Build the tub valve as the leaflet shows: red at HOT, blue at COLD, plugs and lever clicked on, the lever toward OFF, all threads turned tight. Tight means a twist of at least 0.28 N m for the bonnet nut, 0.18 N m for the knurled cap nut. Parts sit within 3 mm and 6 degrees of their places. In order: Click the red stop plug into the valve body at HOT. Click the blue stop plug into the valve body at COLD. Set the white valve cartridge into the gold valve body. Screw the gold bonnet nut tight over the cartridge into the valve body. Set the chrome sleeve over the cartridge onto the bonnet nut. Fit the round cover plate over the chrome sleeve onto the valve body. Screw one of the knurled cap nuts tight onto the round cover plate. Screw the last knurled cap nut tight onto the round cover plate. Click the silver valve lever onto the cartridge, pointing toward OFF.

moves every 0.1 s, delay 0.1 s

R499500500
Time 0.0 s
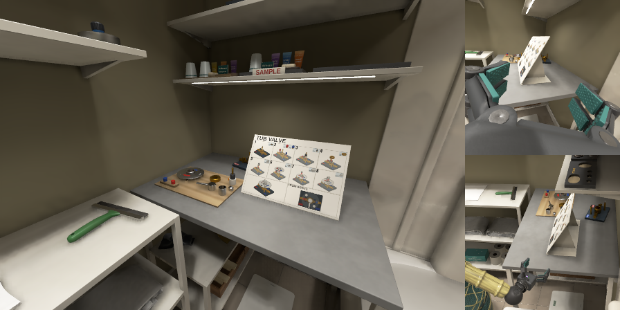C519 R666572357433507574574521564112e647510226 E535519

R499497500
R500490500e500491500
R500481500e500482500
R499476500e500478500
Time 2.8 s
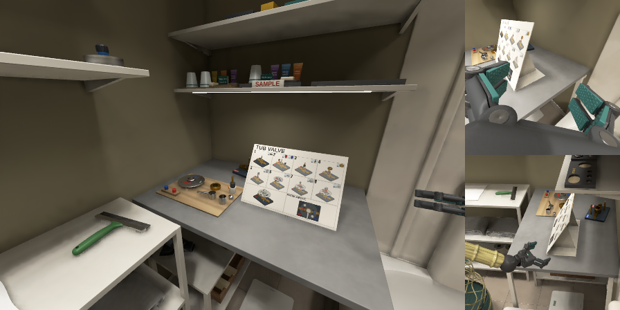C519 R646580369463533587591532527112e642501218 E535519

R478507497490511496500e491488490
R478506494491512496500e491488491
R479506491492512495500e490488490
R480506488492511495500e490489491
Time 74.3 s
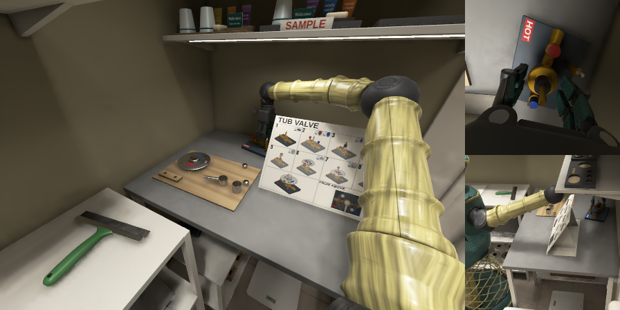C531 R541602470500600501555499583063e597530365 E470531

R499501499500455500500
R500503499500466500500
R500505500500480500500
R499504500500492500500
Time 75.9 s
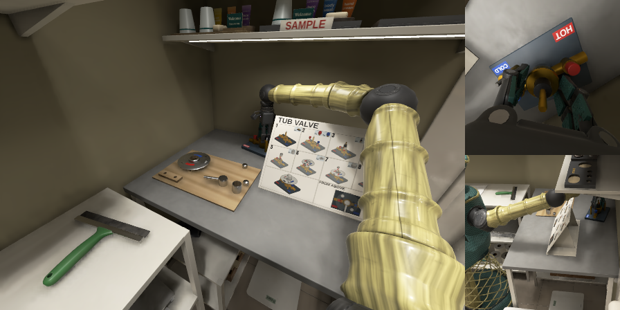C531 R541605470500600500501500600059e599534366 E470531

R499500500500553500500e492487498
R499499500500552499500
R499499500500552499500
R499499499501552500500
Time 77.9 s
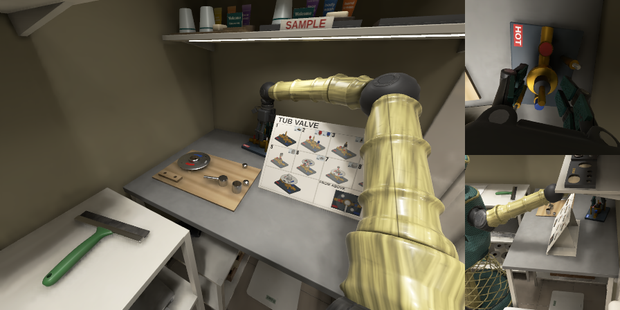C531 R541602470500600500572500569063e596527364 E470531

R499501499500450500500
R500502500500450500500
R500502500500458500500
R499503499500473500500
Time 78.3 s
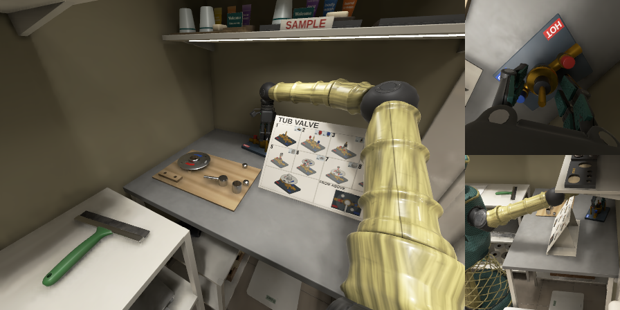C531 R541603470500600500505500600063e599532365 E470531

R499504499500486500500
R500503499
R500502500
hold
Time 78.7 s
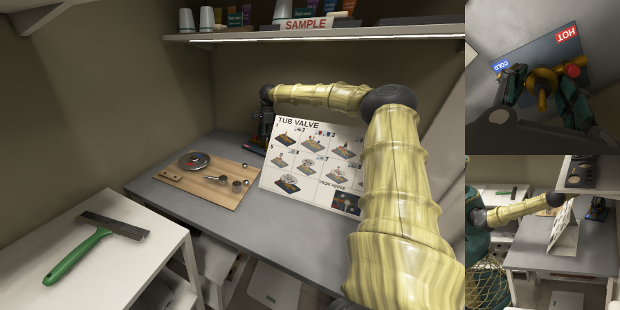C531 R541605470500600500486500599063e600534366 E470531

hold
R500499499501500500489
hold
R499499499500500500500
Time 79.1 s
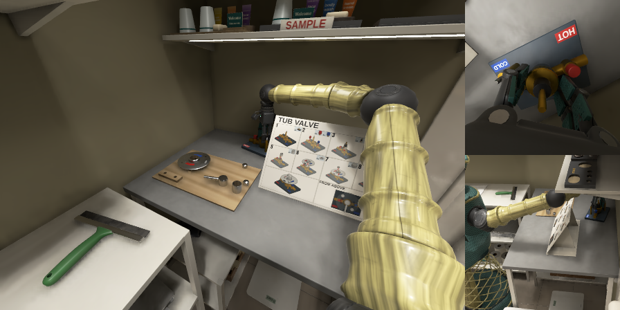C531 R541605470500600501486499599058e600534366 E470531

hold
R499499500500502500500
R499499500500515500493
R499499500500530500500
R499499500500536500500
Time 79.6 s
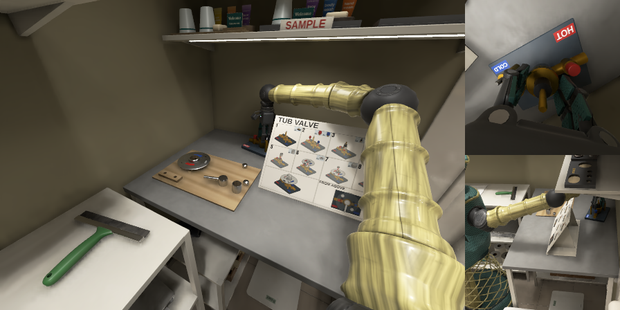C531 R541605470500600501496499600058e600534366 E470531

R499499500500537500500
R499499500500537500500e494490499
R499499500500536500500
R499499500500536500500
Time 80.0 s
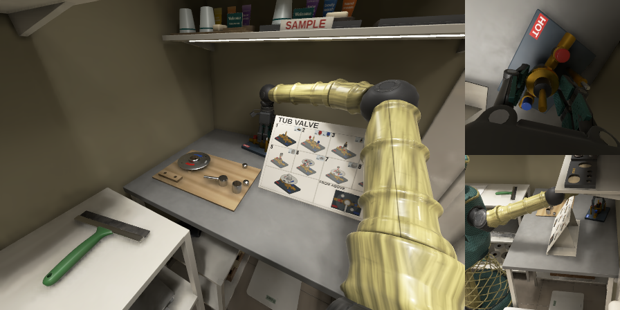C531 R541605470500600501548500588058e598531365 E470531

R499499500500535500500
R499499499500531500500
R498499500500528500500
R497499502501521500500
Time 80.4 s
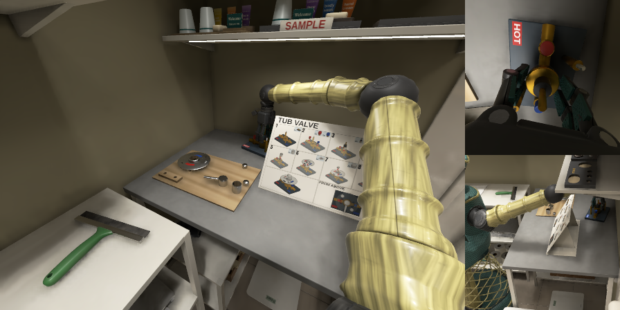C531 R541605470500600500582500557059e596529365 E470531

R498499502501516500500
R499499501501509500500
hold
hold
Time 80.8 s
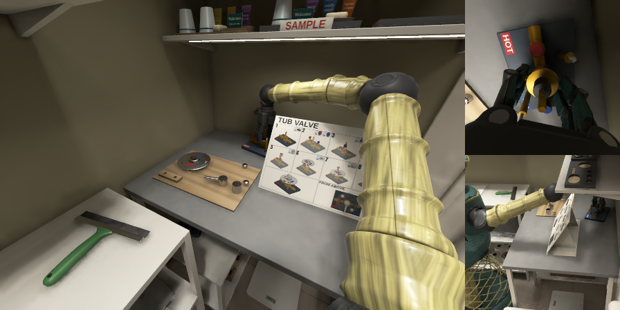C531 R541605470500600500592500538058e595527365 E470531

R498499500500508500500
R498499500500514500500
R498499500501510500500
R499499500501505500500
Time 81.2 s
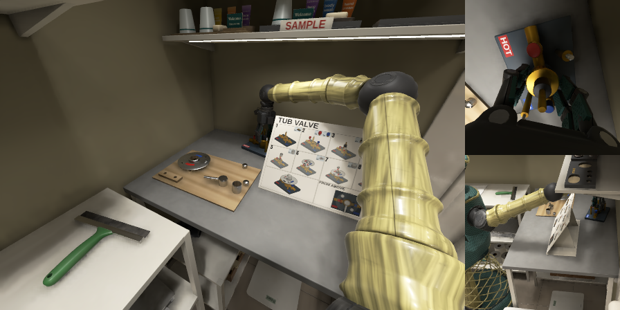C531 R541605470500600500595500530058e595527365 E470531

hold
hold
R498499500500503500510
R498499500500503500505
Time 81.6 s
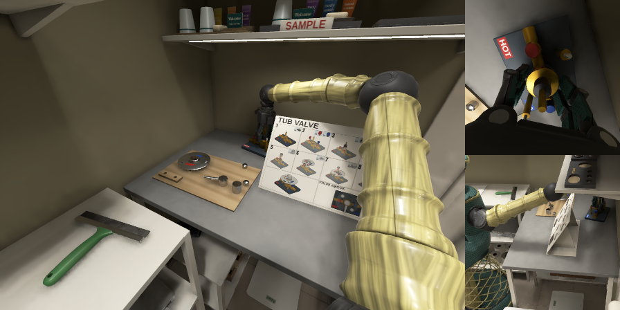C531 R541605470500600500596500528058e595527364 E470531

hold
R500499499
R500497499
R500493499
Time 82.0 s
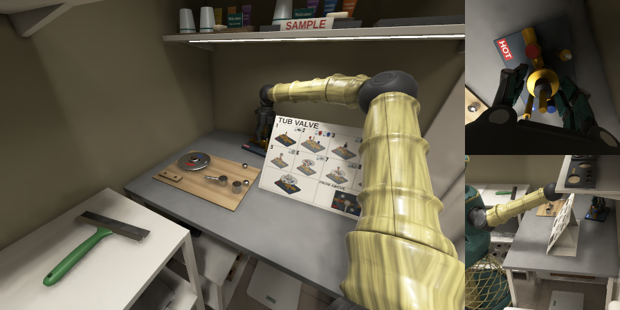C531 R541605470500600500597500526063e595526365 E470531

R499485499
R499477499
R498471498
R497468495501501499500e498485492
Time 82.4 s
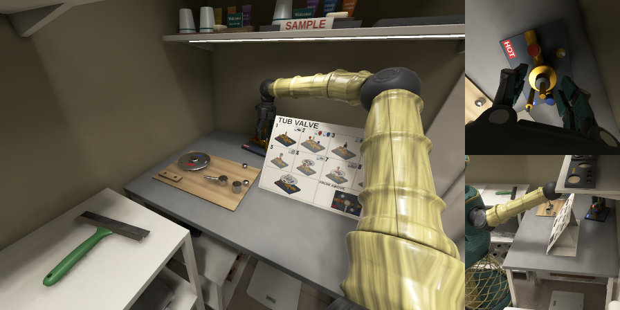C531 R541598470500600500597500525063e595524364 E470531

R494471488504502499500e504481486
R491480478506503498500
R487492469508505497500
R483501462511507497500
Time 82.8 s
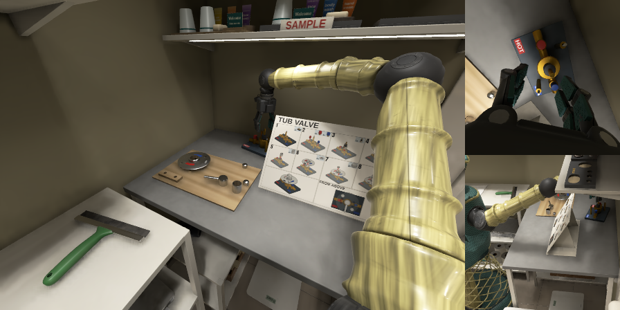C531 R538587463502600508598496521063e597517358 E470531

R480507457513508497497
R479508453513508498500
R478508453513508498500
R479509454513508499500
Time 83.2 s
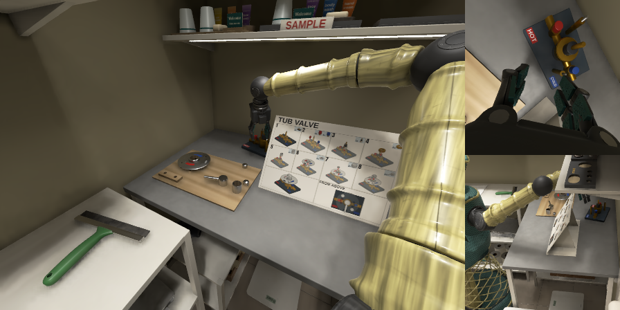C531 R529590444508596527599489508060e605508346 E470531

R479509454514508499500
R479509453514508499500
R479509453513508500500
R479509454513508500500
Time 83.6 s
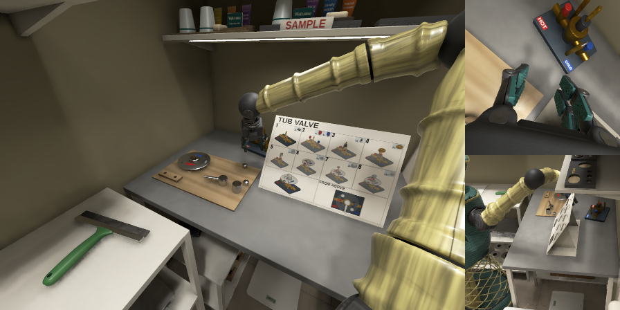C531 R520595424514588546599488493060e603496336 E470531

R479509454514508500500
R479509454514507501500e469478493
R479509454514507501500e467482498
R480510454514507502500
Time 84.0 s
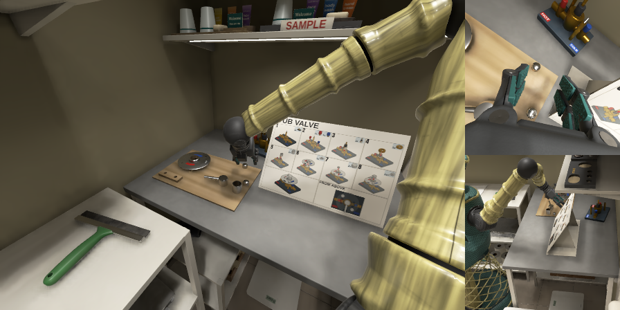C531 R511599403520576562598491480060e591484331 E470531

R481509458513506502500
R483507463512505501500
R487506472509503501500
R491504482505502501500
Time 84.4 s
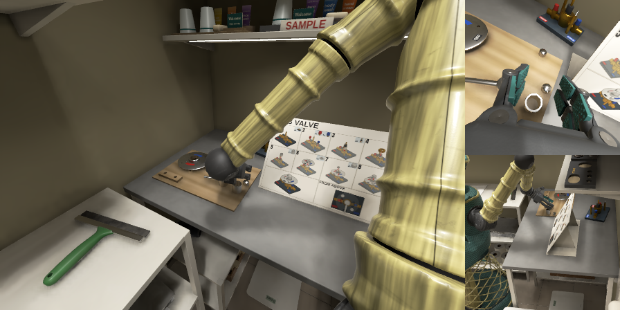C531 R503603385524563574596498471060e572478331 E470531

R496502491503502501500
R499501496
R499500499
hold
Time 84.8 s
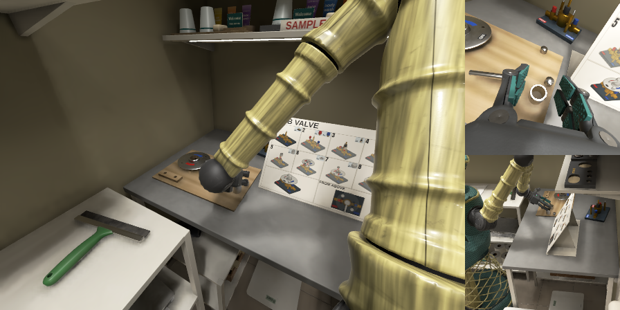C531 R502604382524560576595500469060e564477332 E470531

hold
R500502501
R501504501
R501508502
R501511502
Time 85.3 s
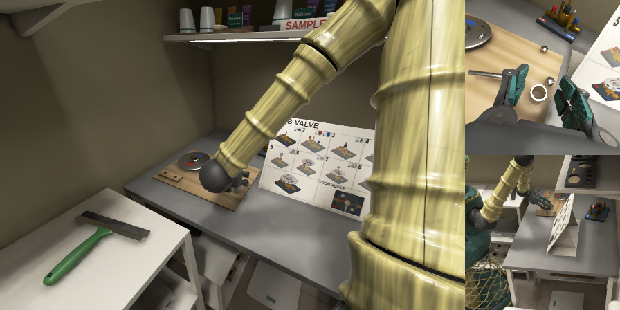C531 R502605382524560576595500469060e564477333 E470531

R501513503
R501512503
R501509502
R500506501
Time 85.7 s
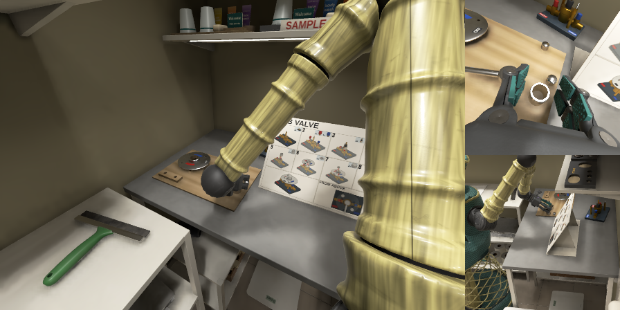C531 R502610383525560576595500469060e562480338 E470531

hold
R500500500
R500500500499500499460
R500500500499500499460
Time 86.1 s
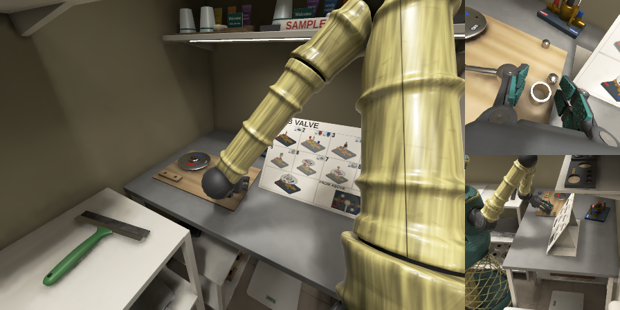C531 R502611384524560576595500469060e561481339 E470531

R500500500500500500460
R500500499500500500464
R500500500500500500500
hold
